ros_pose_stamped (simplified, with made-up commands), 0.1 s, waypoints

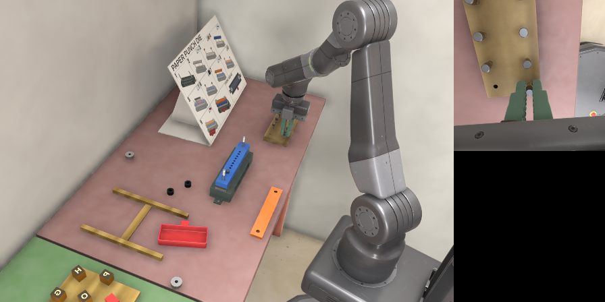R 452 -267 46, 0 0 -100, -97 -23 0, 8. Base. Camera 18 801 908, 40 -65 -65, -82 -57 7
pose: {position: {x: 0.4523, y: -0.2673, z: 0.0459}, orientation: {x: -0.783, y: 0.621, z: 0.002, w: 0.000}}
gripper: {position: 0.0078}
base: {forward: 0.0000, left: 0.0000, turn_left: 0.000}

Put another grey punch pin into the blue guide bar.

pose: {position: {x: 0.4525, y: -0.2675, z: 0.0660}, orientation: {x: -0.783, y: 0.622, z: 0.001, w: -0.001}}
gripper: {position: 0.0004}
base: {forward: -0.0003, left: -0.0004, turn_left: 0.000}
